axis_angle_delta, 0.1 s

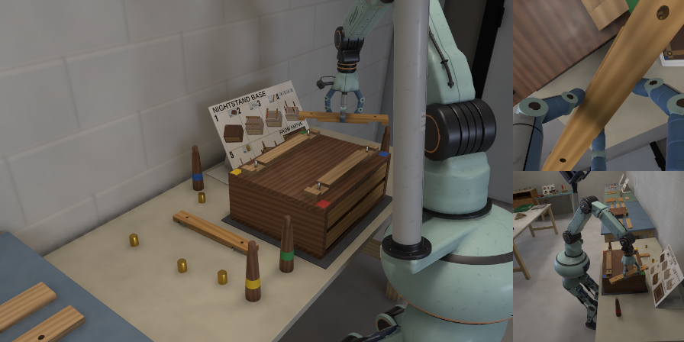R 483 -204 226, 0 -1 -100, 69 -73 1, 67, tips 0 -26 148, 43 24 147, -42 25 147. Base. Camera -499 819 752, 73 -50 -47, -57 -82 -1

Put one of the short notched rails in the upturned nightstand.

position: -3.4 4.4 0.2; rotation: 0.04 0.04 -1.00 13.0; gripper: 5.2; thumb: 0.0 2.4 -1.1; index: -1.0 -1.9 -0.3; middle: 1.0 -1.8 -0.3
